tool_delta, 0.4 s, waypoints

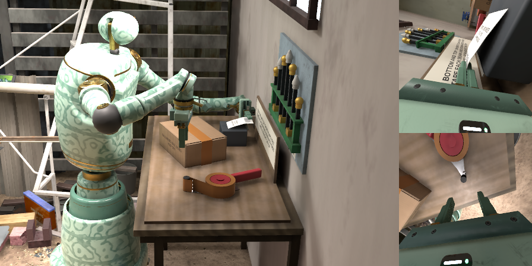R -41 680 1581, 1 100 0, -12 0 -99, 55. L 240 780 2070, 14 0 -99, 1 100 0, 0. Base. Camera 1693, 1 38 92, 100 -2 0

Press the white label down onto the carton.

R500500500 L520458498500500500499 B500500500
